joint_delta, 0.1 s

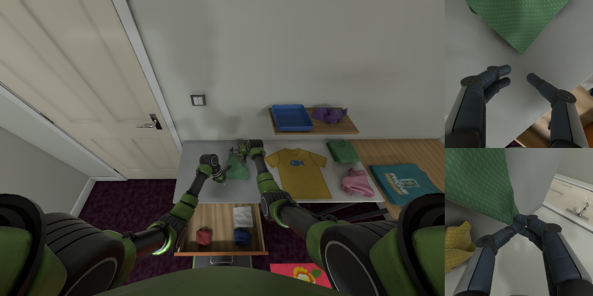R joints -5 21 63 6 -61 -84, 669 -67 906, 30 73 -62, -23 68 69, 0, tips 0 -1 143, 12 3 146, -12 5 146. L joints -21 8 83 32 -98 51, 486 2 877, 27 -11 -96, -82 -55 -17, 26, tips 0 22 146, 12 -21 146, -12 -21 146. Torso joints 762. Base. Head 0 55. Camera 107 0 1757, 57 0 -82, 0 -100 0

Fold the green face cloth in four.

R503510486508496480500t500526482i500478487m500477487 L495517470529551611501t500501499i500500500m500500500 B500500500
